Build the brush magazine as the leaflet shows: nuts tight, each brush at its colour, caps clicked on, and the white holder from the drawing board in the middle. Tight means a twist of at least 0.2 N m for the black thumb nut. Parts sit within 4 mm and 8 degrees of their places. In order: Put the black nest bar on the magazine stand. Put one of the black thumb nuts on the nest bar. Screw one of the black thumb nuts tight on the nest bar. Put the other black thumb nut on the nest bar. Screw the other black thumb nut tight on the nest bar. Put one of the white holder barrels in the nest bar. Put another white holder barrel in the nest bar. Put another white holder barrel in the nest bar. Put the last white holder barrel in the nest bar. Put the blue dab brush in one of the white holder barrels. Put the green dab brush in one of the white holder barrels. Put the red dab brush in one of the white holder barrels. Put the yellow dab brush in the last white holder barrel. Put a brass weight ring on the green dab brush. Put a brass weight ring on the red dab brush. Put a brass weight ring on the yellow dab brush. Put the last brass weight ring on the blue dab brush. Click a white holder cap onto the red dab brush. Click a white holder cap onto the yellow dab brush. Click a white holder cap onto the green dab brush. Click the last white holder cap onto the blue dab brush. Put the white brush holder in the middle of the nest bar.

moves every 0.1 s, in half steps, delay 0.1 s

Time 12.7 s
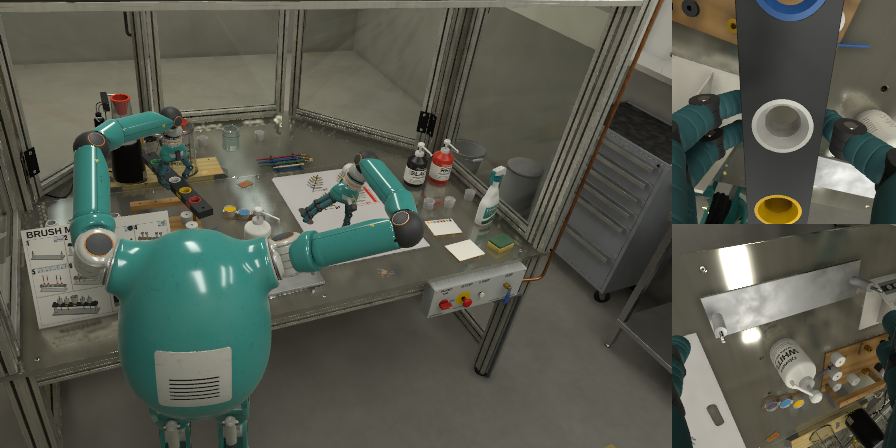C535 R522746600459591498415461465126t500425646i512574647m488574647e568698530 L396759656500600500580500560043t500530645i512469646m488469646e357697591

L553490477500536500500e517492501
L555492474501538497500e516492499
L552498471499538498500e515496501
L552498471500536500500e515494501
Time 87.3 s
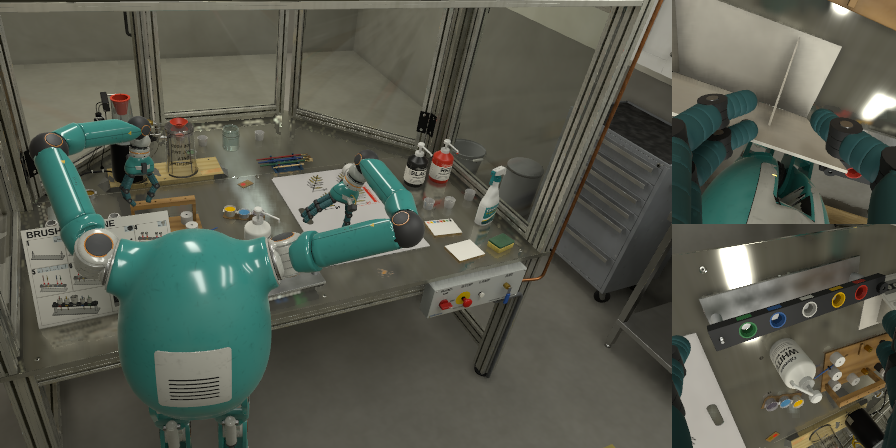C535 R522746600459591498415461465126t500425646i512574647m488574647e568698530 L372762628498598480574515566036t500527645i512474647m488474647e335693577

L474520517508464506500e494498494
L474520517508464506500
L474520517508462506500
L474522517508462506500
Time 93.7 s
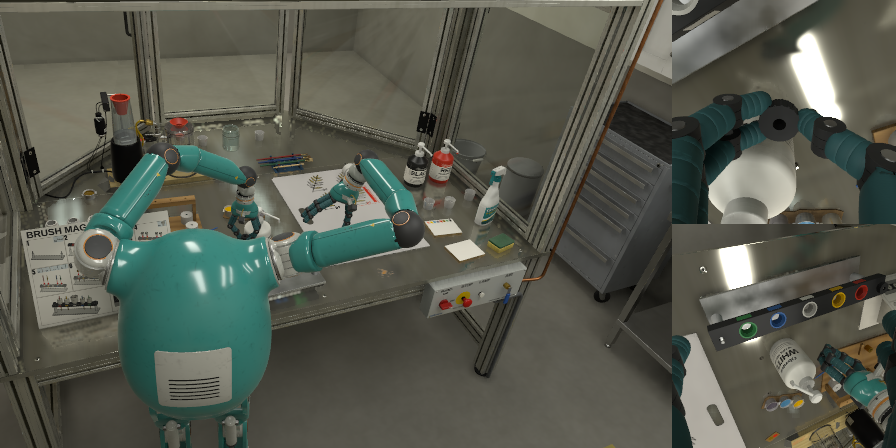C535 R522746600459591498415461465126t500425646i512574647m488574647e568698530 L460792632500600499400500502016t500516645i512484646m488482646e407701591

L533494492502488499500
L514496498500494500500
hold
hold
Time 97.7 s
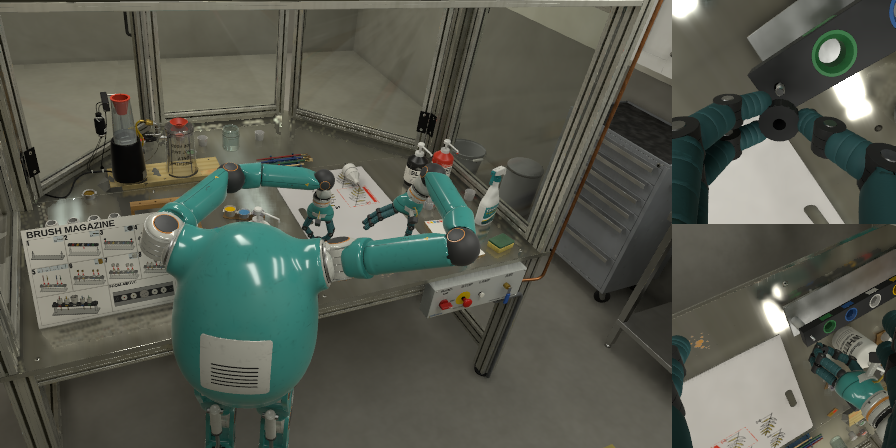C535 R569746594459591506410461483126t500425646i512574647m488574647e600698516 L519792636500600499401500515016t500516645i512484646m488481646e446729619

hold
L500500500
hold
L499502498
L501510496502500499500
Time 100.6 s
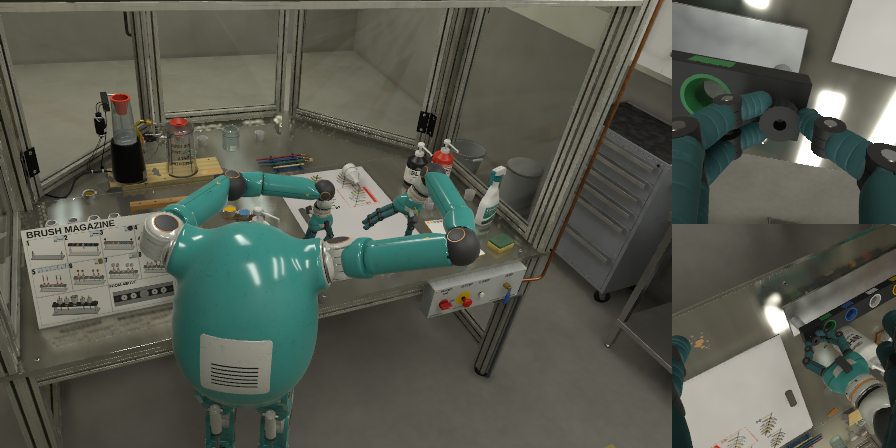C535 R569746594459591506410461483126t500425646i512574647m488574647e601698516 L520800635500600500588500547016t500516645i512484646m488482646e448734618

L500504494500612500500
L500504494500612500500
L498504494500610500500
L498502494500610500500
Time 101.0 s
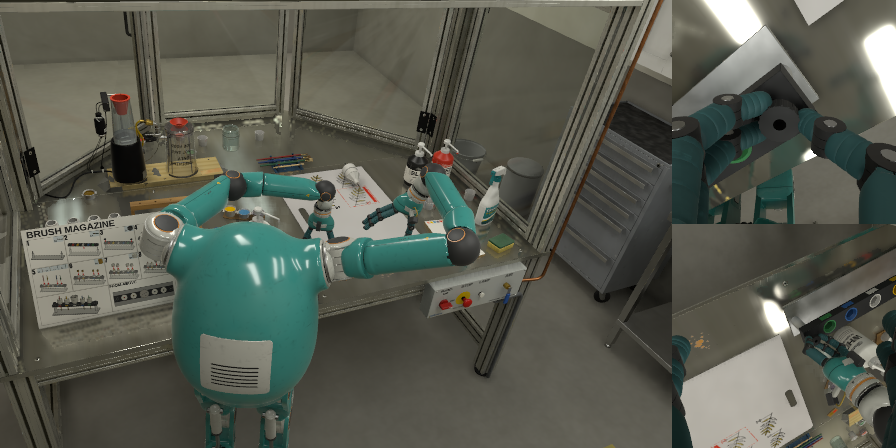C535 R569746594459591506410461483126t500425646i512574647m488574647e601698516 L520801634500600500591500458016t500516645i512484646m488482646e448734618

L499504496500612500500
L497504497500612500500
L497504497500612500500
L497504497498612501500
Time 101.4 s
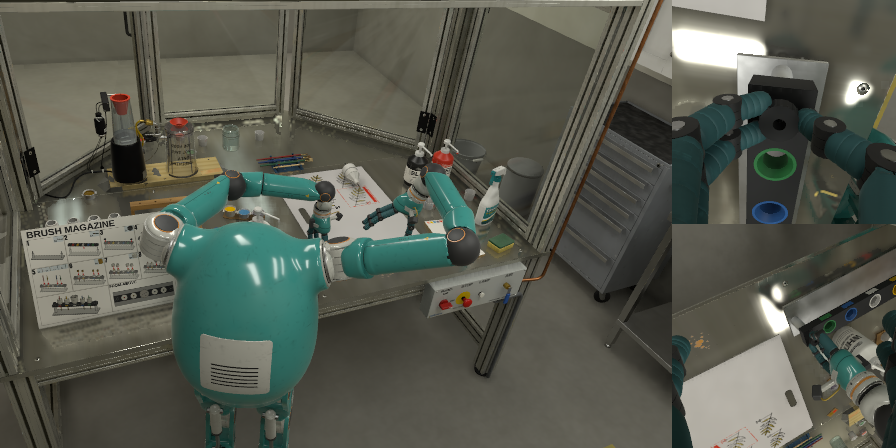C535 R569746594459591506410461483126t500425646i512574647m488574647e601698516 L520801634500600501530501405016t500516645i512484646m488482646e447734618

L497504499498612501500
L497504499500612500500
L497504499500612500500
L498504501500610500500
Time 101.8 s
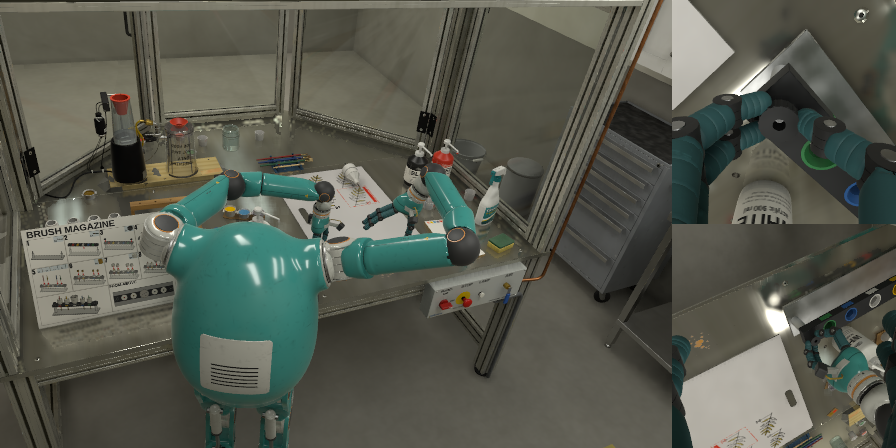C535 R569746594459591506410461483126t500425646i512574647m488574647e601698516 L519801634500600501450501414016t500516645i512484646m488481646e447734619

L498504501498610501500
L498502501498604501500t500489496i500508498m500508498
L500502500500568500500t500496498i500503499m500503499
L500504500500520500500t500501500i500499500m500499500
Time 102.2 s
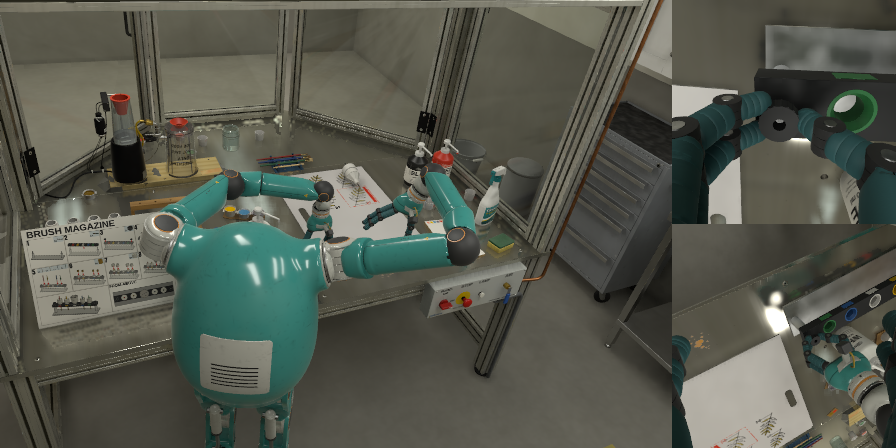C535 R569746594459591506410461483126t500425646i512574647m488574647e601698516 L519801634500600501406500465017t500516645i512483646m488481646e446734619

L502504499500460500500t500502500i500498500m500498500
L501502497498414501500t500503500i500497500m500497500
L501502497498394501500t500503500i500496500m500497500
L502500499500390500500
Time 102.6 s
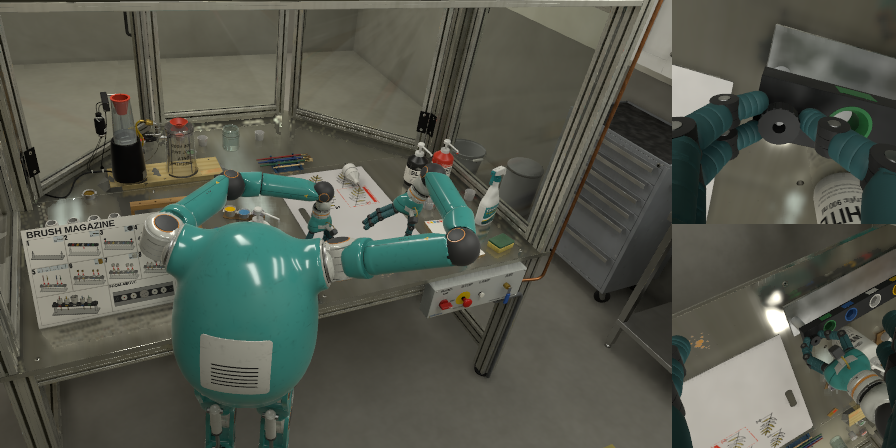C535 R569746594459591506410461483126t500425646i512574647m488574647e601698516 L519801633500600500436500423023t500520645i512480646m488478647e447734619

L502500499500390500500m500499500e500506500
L502500499500390500500t500502500
L503500501500390500500t500502500i500499500
L503498501500390500500t500502500
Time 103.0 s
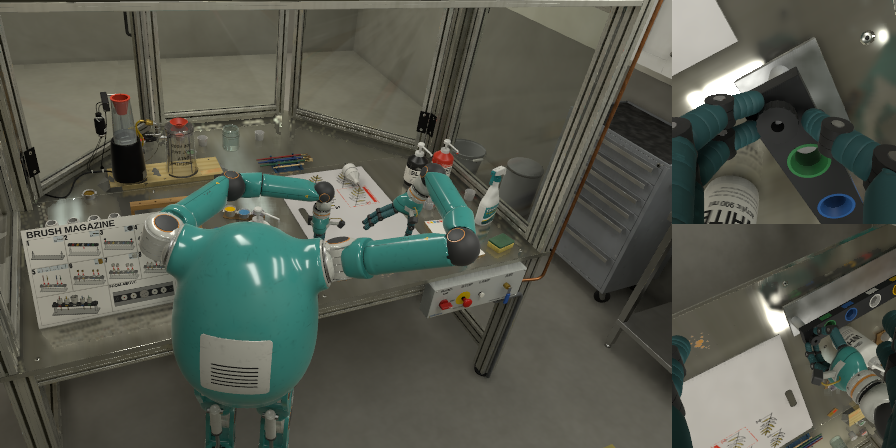C535 R569746594459591506410461483126t500425646i512574647m488574647e600698516 L520801633500600500503500400026t500521645i512479646m488477647e447735619

L502500499500390500500
L501500502500390500500
L501500502498390501500t500501500
L501500502498390501500
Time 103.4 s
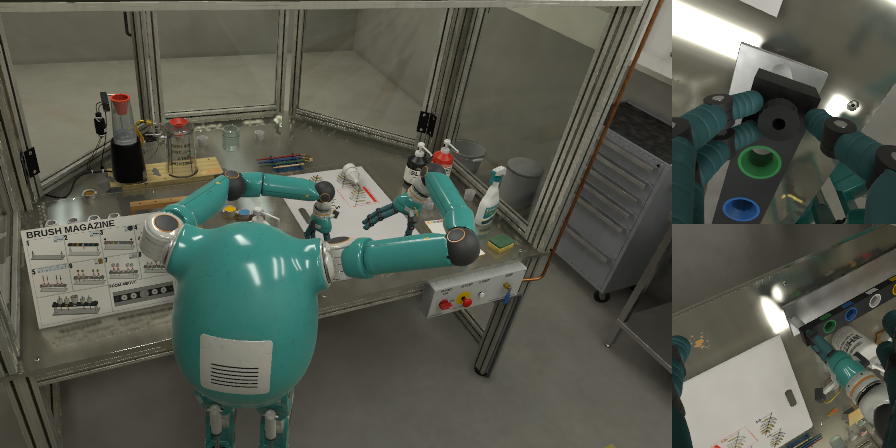C535 R569746594459591506410461483126t500425646i512574647m488574647e601698516 L520801634500600500582500443028t500523645i512478646m488477647e447735619

L503500501501390502500
L501500502501392502500
L501500502500392500500
L499500503500390500500
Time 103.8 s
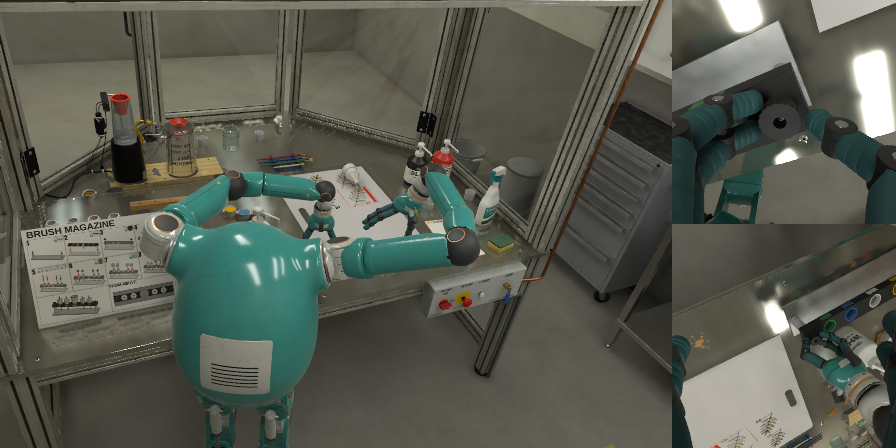C535 R569746594459591506410461483126t500425646i512574647m488574647e600698516 L520801634500600500599500511029t500523645i512478646m488477647e448734618

L499500503500390500500e498508501
L499500503500390500500
L498502501500390500500
L498500501500390500500
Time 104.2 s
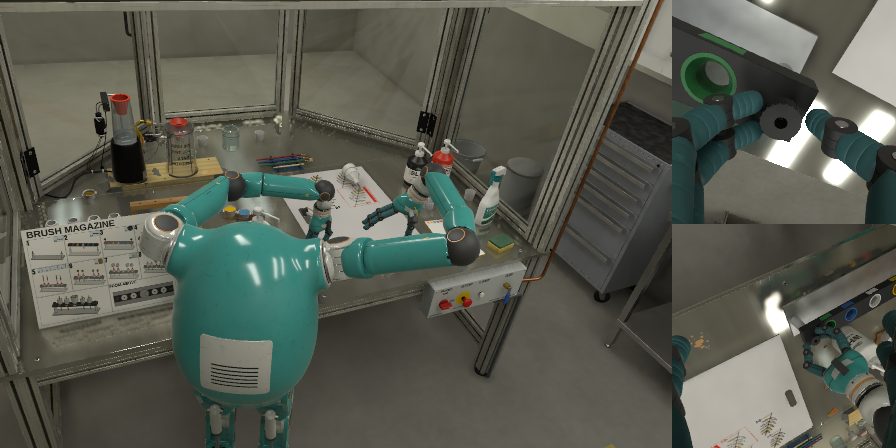C535 R569746594459591506410461483126t500425646i512574647m488574647e601698516 L520801635500600500551500586029t500524645i512478646m488477647e447735619

L498500501498390501500
L498500501498390501500
L496500499500390500500
L497500499500390500500
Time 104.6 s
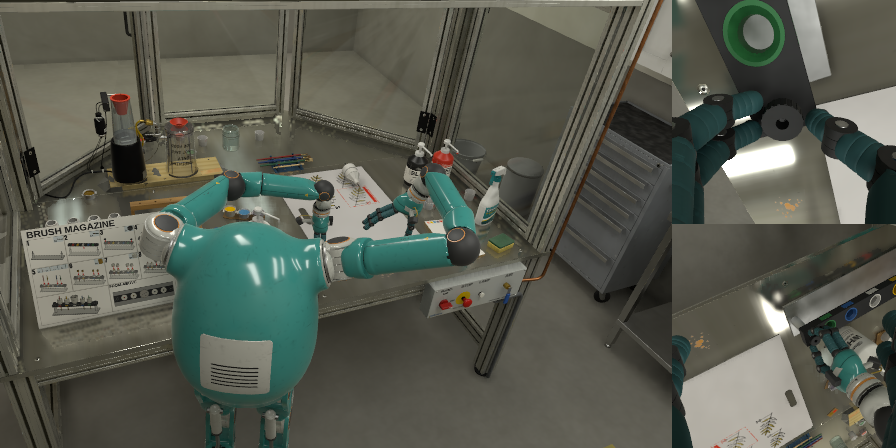C535 R569746594459591506410461483126t500425646i512574647m488574647e601698516 L519801634501600500471500596029t500524645i512478646m488477647e446735619

L497500499500390500500
L499500498500390500500
L499500498500390500500
L499500498498398501500
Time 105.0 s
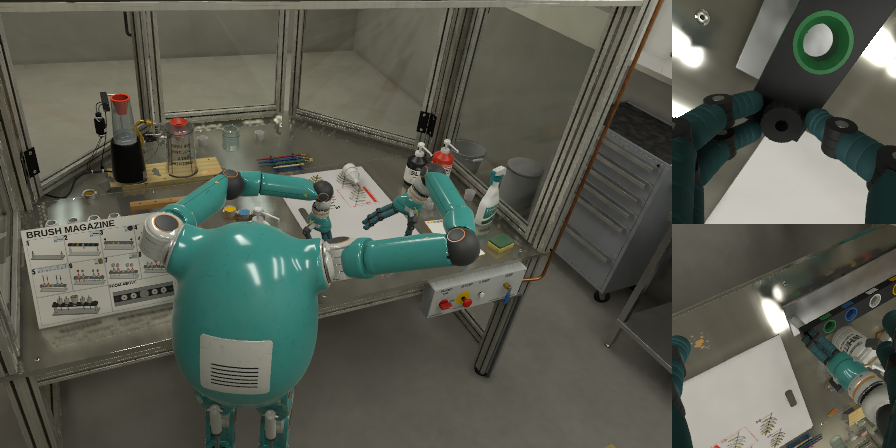C535 R569746594459591506410461483126t500425646i512574647m488574647e601698516 L519801634501600501410500543029t500524645i512478646m488477647e446734619

L500500500498436501500
L500500500
hold
L500500500500500500500
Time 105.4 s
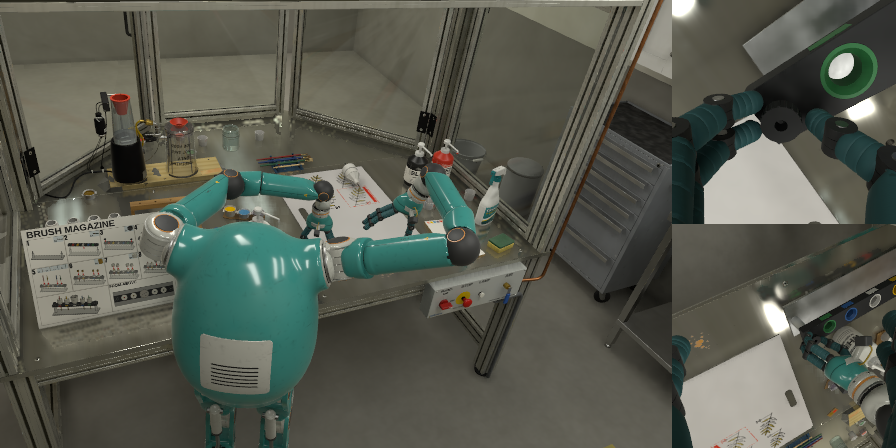C535 R569746594459591506410461483126t500425646i512574647m488574647e601698516 L519801634500600500401500516029t500524645i512478646m488477647e446734619

hold
Lt500497500i500503500m500504500
Lt500496500i500504500m500505500
L498500501m500505500
Lt500496500i500504500m500504500
L501500502500508500500t500498499i500501499m500503499
L501500502500546500500t500489496i500508497m500509496
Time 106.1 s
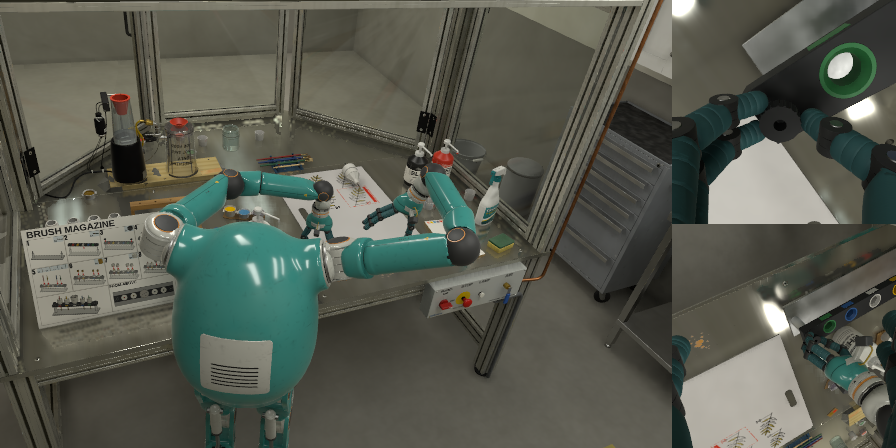C535 R569746594459591506410461483126t500425646i512574647m488574647e601698516 L519801634500600500401500517020t500519645i512482646m488481647e446734619

L501500502500586500500t500483492i500514495m500515494
L501500502500606500500t500481492i500515495m500515494
L501500502500610500500t500481491i500515494m500516494
L503500501502610499500t500480490i500515494m500517493
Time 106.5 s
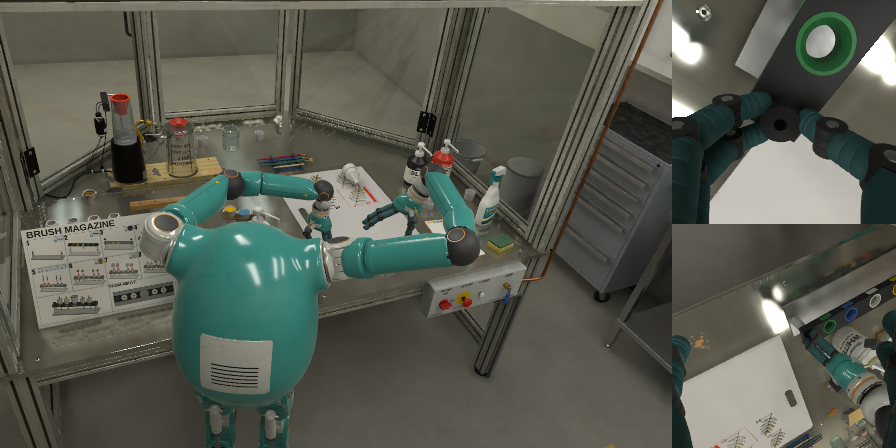C535 R569746594459591506410461483126t500425646i512574647m488574647e601698516 L519801635500600500431500572015t500516644i512484645m488484646e446734619

L503498501502610499500t500481491
L503498501500610500500m500516494
L502498499500610500500t500482491m500515494
L502498499499610498500
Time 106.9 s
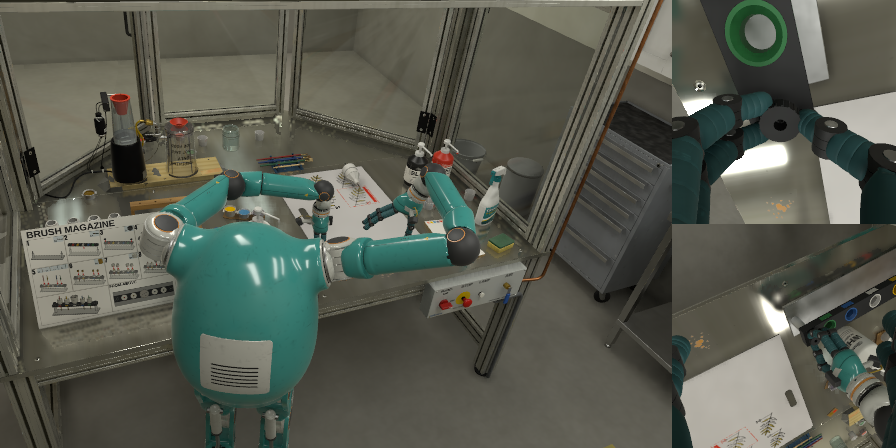C535 R569746594459591506410461483126t500425646i512574647m488574647e601698516 L520801635500600500496500600015t500516644i512484645m488484646e447734619

L502500499499610498500t500482492i500513495
L502500499500610500500
L501498497502610499500
L501498497502610499500
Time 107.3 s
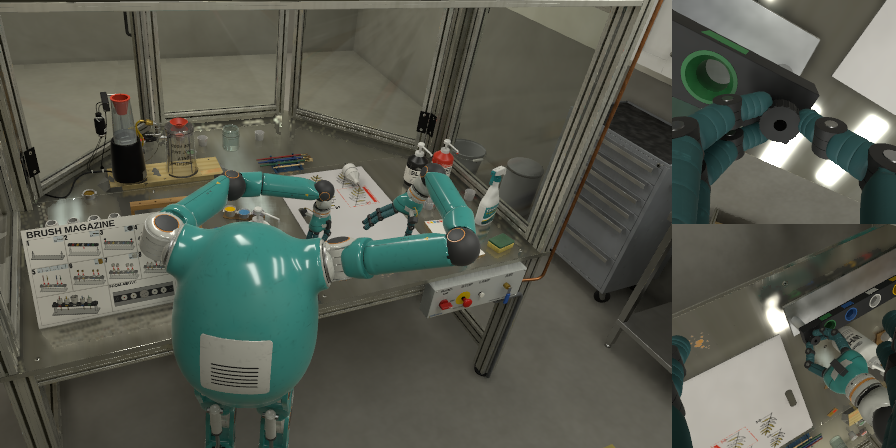C535 R569746594459591506410461483126t500425646i512574647m488574647e601698516 L520801635500600499577500563015t500516644i512484645m488484646e447735618

L501500497500610500500t500483492
L501500497500608500500m500514495
L499498498500610500500
L499500496500610500500t500485494i500511496m500512496
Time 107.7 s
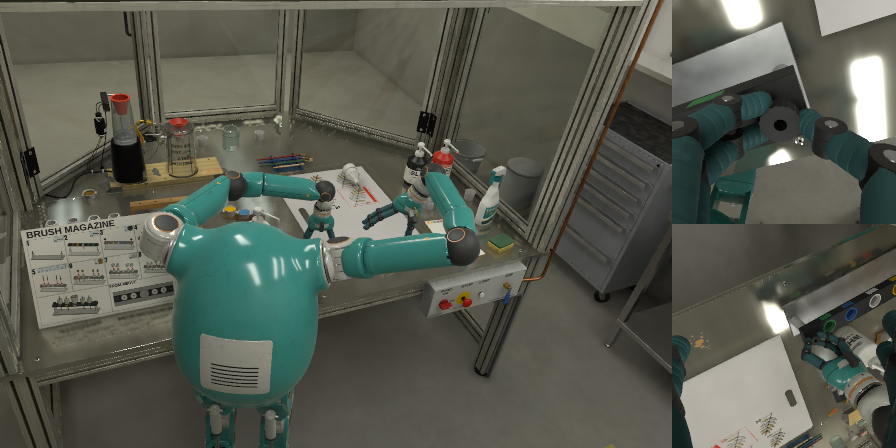C535 R569746594459591506410461483126t500425646i512574647m488574647e601698516 L520801634500600500599500486015t500516644i512484645m488484646e448735618

L499500496499610498500t500484493i500512496m500513495
L499500498499610498500t500483492i500513495m500514494
L497500499500610500500
L497500499500610500500
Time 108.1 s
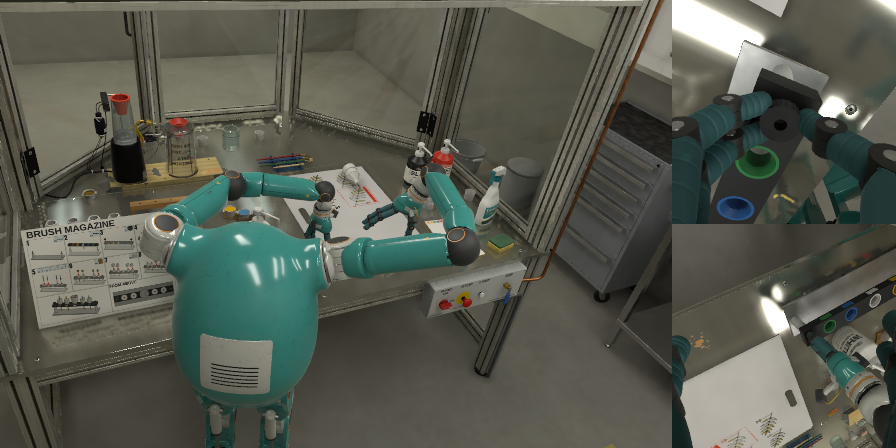C535 R569746594459591506410461483126t500425646i512574647m488574647e601698516 L520801634500600500557500418015t500516644i512484645m488484646e447735618

L497498499500610500500
L497498499500610500500
L497500499500610500500
L498500501500610500500
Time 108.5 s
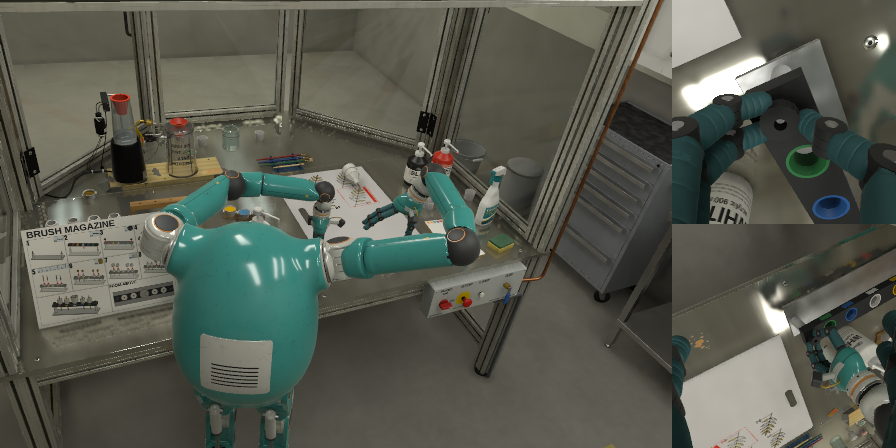C535 R569746594459591506410461483126t500425646i512574647m488574647e601698516 L519801634499600501478500402015t500516644i512484645m488484646e447734619

L498498501500610500500
L498498501499608498500
L498500501500602500500t500487494i500510496m500511496
L498500501500566500500t500496498i500503499m500504499
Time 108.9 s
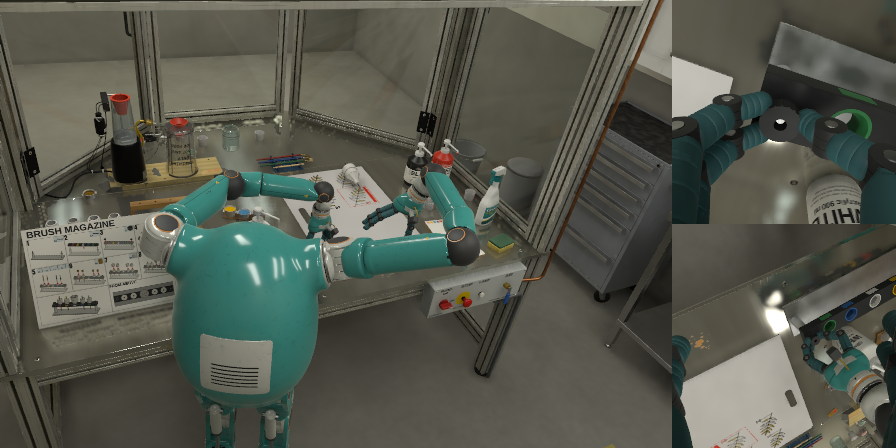C535 R569746594459591506410461483126t500425646i512574647m488574647e601698516 L519801634500600501414501449015t500516644i512484645m488484646e446735619

L500498500500518500500t500501500i500499500m500499500
L500500500498458501500t500502500i500498500m500498500
L501500497498414501500t500503500i500497500m500497500
L501500497500394500500t500502500i500498500
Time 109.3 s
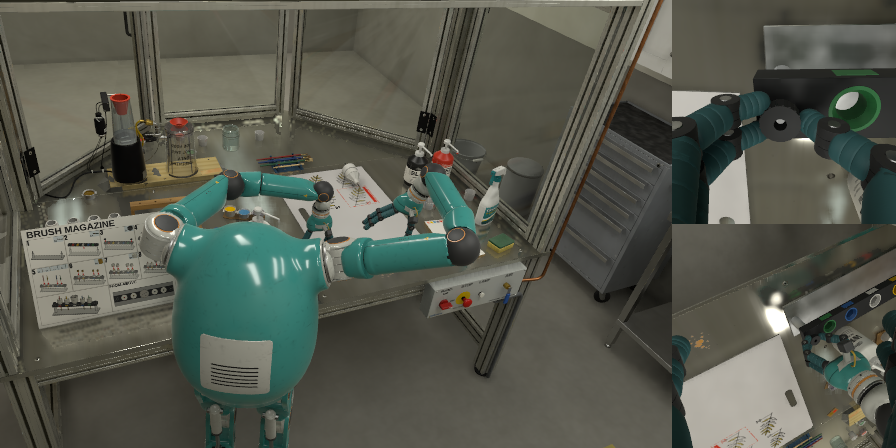C535 R569746594459591506410461483126t500425646i512574647m488574647e601698516 L519801634500600500416500446020t500518644i512482645m488481646e446735619

L500500500501390502500e502506499
L501500502501390502500
L502500499500390500500
L502498499500390500500
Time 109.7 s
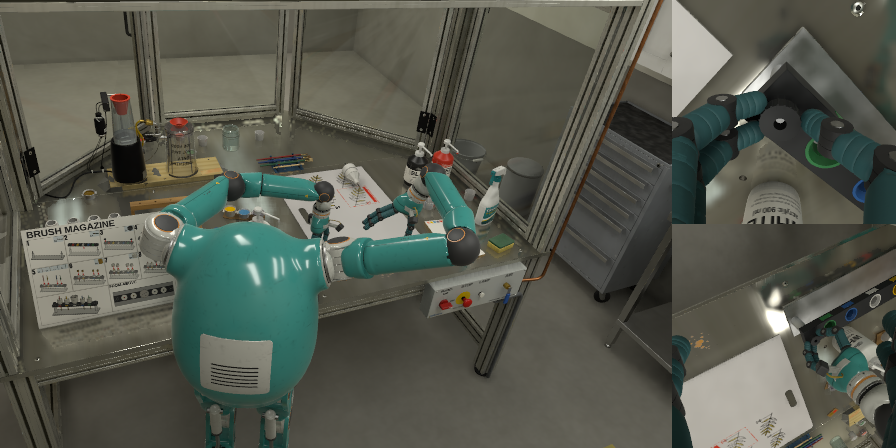C535 R569746594459591506410461483126t500425646i512574647m488574647e600698516 L519801634499600500482500402023t500520644i512480646m488479646e447735619

L502500499500390500500
L503500501500390500500
L503500501500390500500t500501500i500499500m500499500
L503500501500390500500
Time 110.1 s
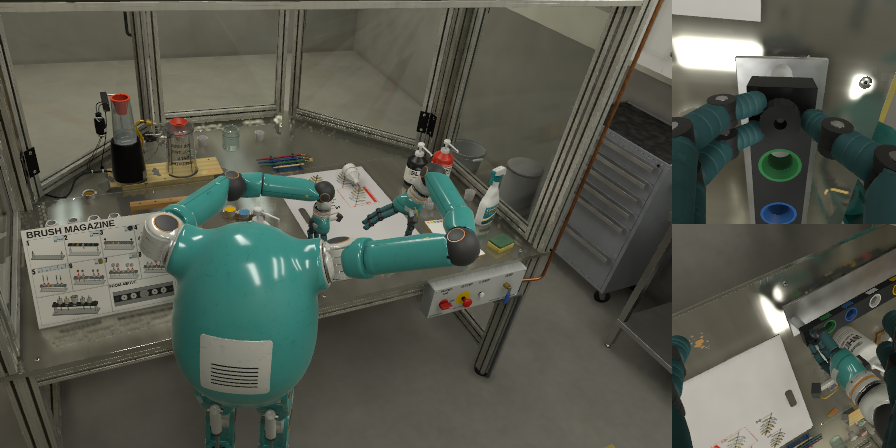C535 R569746594459591506410461483126t500425646i512574647m488574647e601698516 L520801634500600500560500420023t500520644i512480646m488479646e447735619

L503500501500390500500
L501500502500390500500t500502501i500499501
L501500502500390500500i500498501m500499500
L499500503498390501500t500502501
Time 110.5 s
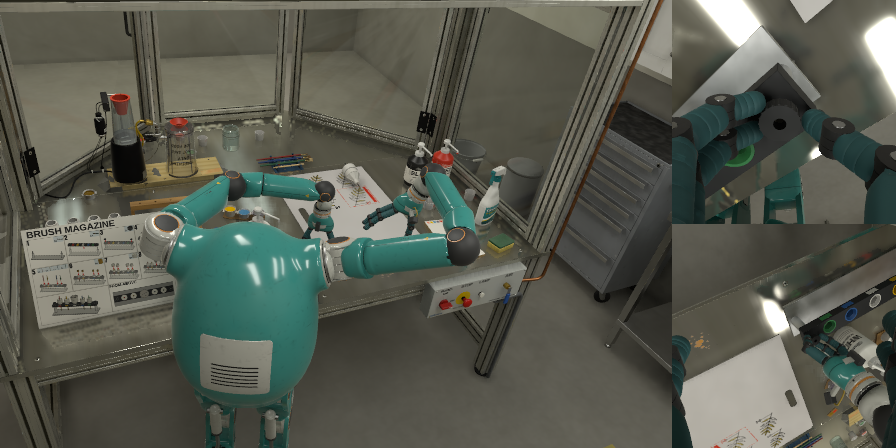C535 R569746594459591506410461483126t500425646i512574647m488574647e600698516 L520801634500600500600500491026t500522645i512479646m488479646e447735619

L499500503498390501500
L499500503500390500500
L499500503501390502500e498504501
L498500501501390502500t500501500
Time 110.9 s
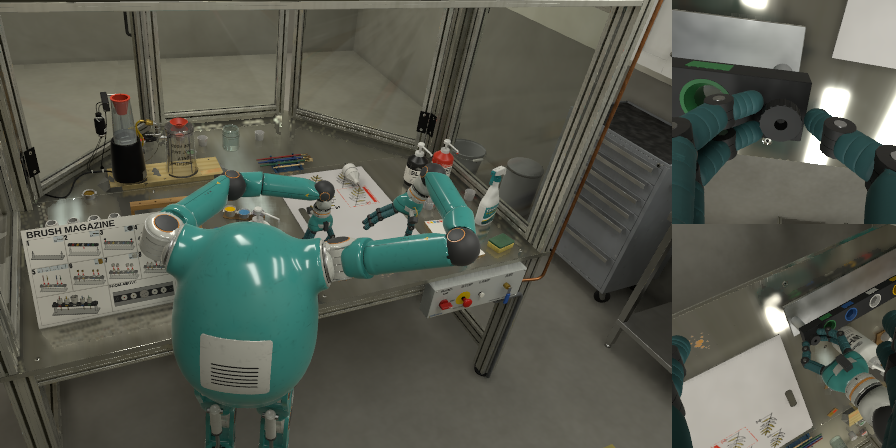C535 R569746594459591506410461483126t500425646i512574647m488574647e600698516 L520801635500600500574500567028t500523645i512478647m488478646e447735619

L498500501500390500500
L499498503500392500500
L498500501500390500500
L497500499500390500500
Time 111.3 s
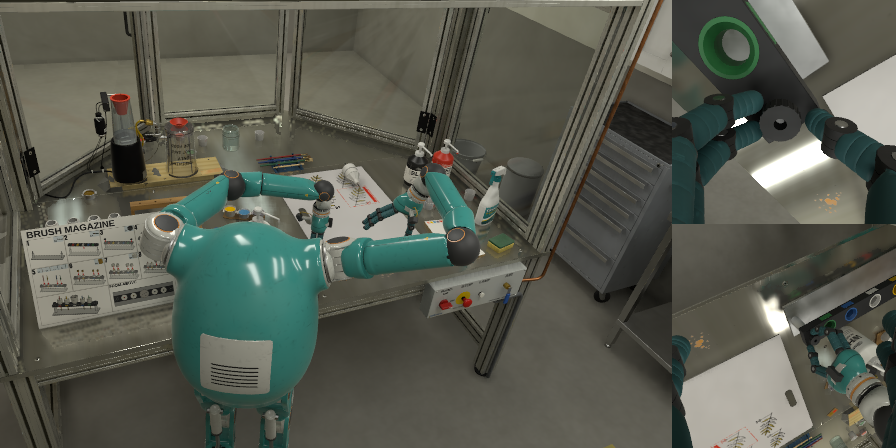C535 R569746594459591506410461483126t500425646i512574647m488574647e600698516 L520801635500600500501500600028t500524645i512478647m488478646e447735619

L497500499500390500500
L497500499498390501500
L497500499498390501500
L497500499500390500500
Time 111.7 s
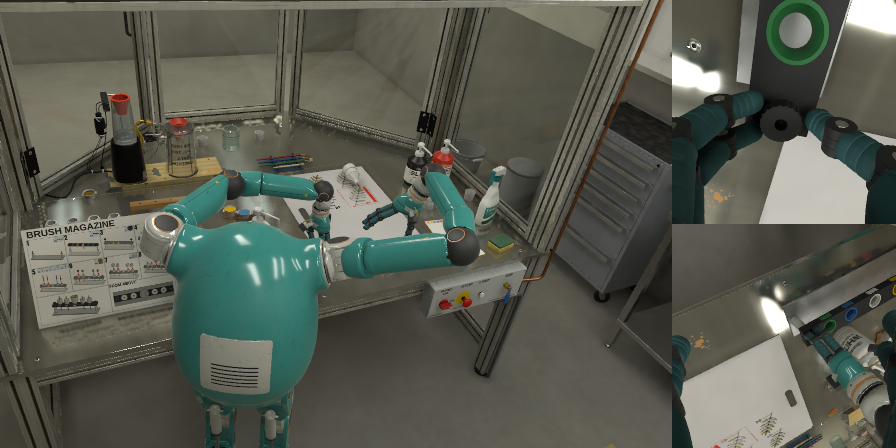C535 R569746594459591506410461483126t500425646i512574647m488574647e600698516 L519801635500600500427500568029t500524645i512478647m488478646e446734619

L499500498500398500500
L499500498500436500500e501506497
hold
hold
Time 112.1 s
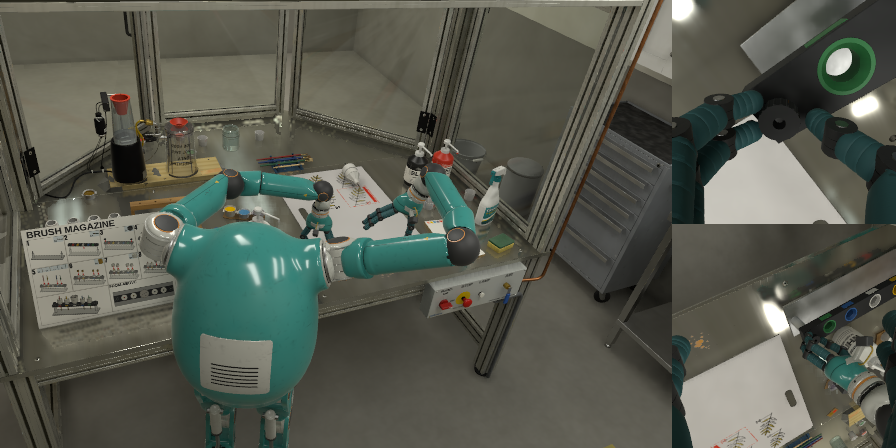C535 R569746594459591506410461483126t500425646i512574647m488574647e601698516 L519801634500600501402500517029t500524645i512478647m488478646e446734619

hold
L500500500500500500500
hold
Lt500496500i500505500m500504500
hold
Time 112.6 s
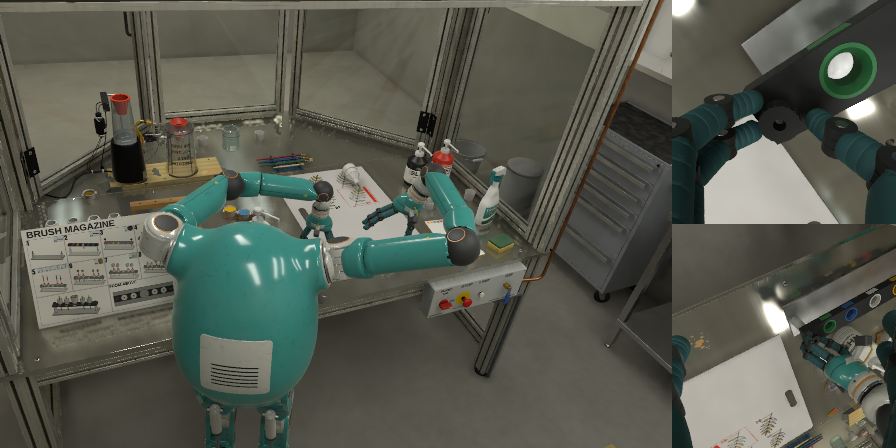C535 R569746594459591506410461483126t500425646i512574647m488574647e601698516 L519801634500600501401500516028t500524645i512478647m488478646e446735619

Lt500496500i500505500m500504500
Li500501500m500501500
Lt500494498i500506498m500505499
Lt500486494i500512495m500511496
Lt500488495i500511496m500510497
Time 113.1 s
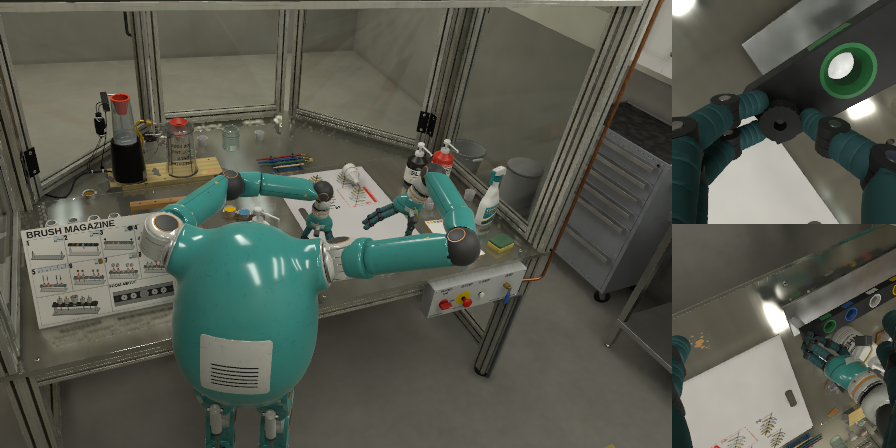C535 R569746594459591506410461483126t500425646i512574647m488574647e601698516 L519801634500600501401500516018t500517644i512483646m488482646e446735619

Lt500489495i500510496m500510496
L501500502500524500500t500488495i500511496
L501500502500568500500t500487495i500512496m500512496
L501498502500598500500
L501500504500608500500t500486495i500512496
